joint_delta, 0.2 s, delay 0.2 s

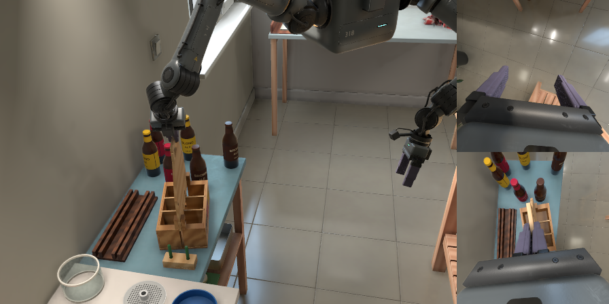R joints -20 127 -55 88 -45 50 105, 92 -710 347, -43 20 -88, 43 90 0, 8. L joints 60 22 -97 98 -53 -25 -152, 378 -32 122, 6 -35 -94, -81 53 -25, 94. Torso joints 579. Camera 1255 -1038 1074, -76 33 -56, 43 90 -6

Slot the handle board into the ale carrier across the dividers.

R494487508494500492503493
